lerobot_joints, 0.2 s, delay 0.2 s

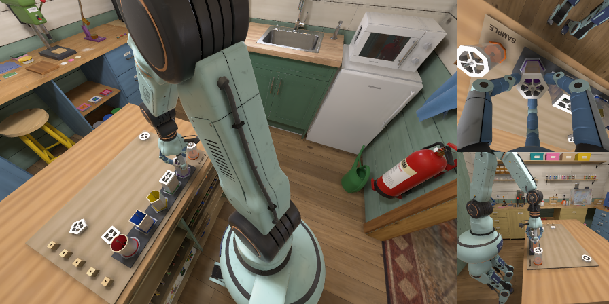R joints 23 12 125 3 36 -114, 339 -151 104, -1 -2 -100, 1 100 -2, 43, tips 0 -30 146, 25 15 146, -26 14 146. Torso joints 285. Base. Camera 2 141 669, 24 -57 -78, -92 -39 0
{"j1.pos": 22.7, "j2.pos": 12.3, "j3.pos": 125.0, "j4.pos": 3.0, "j5.pos": 36.0, "j6.pos": -114.3, "grip.pos": 30, "thumb_x.pos": 0.0, "thumb_y.pos": -30.5, "thumb_z.pos": 146.2, "index_x.pos": 25.1, "index_y.pos": 14.5, "index_z.pos": 146.4, "middle_x.pos": -25.6, "middle_y.pos": 14.1, "middle_z.pos": 146.3, "t1.pos": 284.6, "forward.pos": 0.0, "left.pos": 0.0, "turn_left.pos": 0.0}

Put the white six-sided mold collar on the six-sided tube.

{"j1.pos": 22.8, "j2.pos": 11.6, "j3.pos": 124.7, "j4.pos": 2.9, "j5.pos": 37.0, "j6.pos": -114.3, "grip.pos": 38, "thumb_x.pos": 0.0, "thumb_y.pos": -37.5, "thumb_z.pos": 146.3, "index_x.pos": 31.9, "index_y.pos": 17.7, "index_z.pos": 146.7, "middle_x.pos": -31.5, "middle_y.pos": 17.4, "middle_z.pos": 146.6, "t1.pos": 284.6, "forward.pos": 0.0, "left.pos": 0.2, "turn_left.pos": 0.0}
